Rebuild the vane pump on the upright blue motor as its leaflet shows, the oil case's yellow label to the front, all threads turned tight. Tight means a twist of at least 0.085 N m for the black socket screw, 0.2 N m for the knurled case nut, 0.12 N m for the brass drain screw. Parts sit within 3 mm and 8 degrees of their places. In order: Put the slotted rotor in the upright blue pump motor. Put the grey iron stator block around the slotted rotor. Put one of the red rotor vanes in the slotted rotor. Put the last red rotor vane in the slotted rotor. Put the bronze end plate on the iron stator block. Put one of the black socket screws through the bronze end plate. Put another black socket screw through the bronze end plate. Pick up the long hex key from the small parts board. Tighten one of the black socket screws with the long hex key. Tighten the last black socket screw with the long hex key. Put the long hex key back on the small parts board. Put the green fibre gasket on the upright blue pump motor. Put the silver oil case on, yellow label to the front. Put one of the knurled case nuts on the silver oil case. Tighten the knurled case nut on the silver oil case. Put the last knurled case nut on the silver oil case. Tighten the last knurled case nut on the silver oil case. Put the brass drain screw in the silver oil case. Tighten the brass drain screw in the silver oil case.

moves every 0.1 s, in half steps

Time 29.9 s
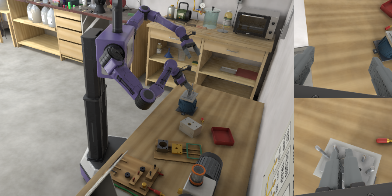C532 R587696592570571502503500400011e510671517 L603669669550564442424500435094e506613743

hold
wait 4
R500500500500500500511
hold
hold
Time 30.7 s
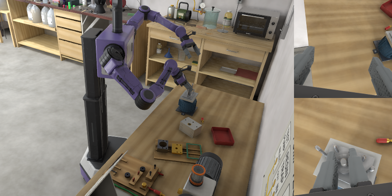C532 R587696592570571502503500400022e510671517 L603669669550564442424500435094e506613743

hold
R500496500
R499482498500500503500
R499464498
R499442496
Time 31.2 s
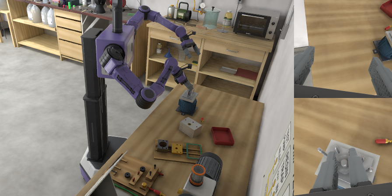C532 R587692592569572502503500400022e511670517 L603669669550564442424500435094e506613743

R496430488500496503500
R484438467498486507500
R470454442495476514540
R455470413495464519540e434476422
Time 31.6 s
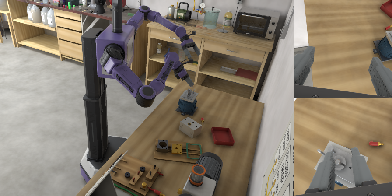C532 R584682585565575507512499401046e510663512 L603669669550564442424500435094e506613743

R445478396494456525540e414474412
R439486385492450526511e401458408
R437494382491450527500e396428408
R435506381490450526500e396418421
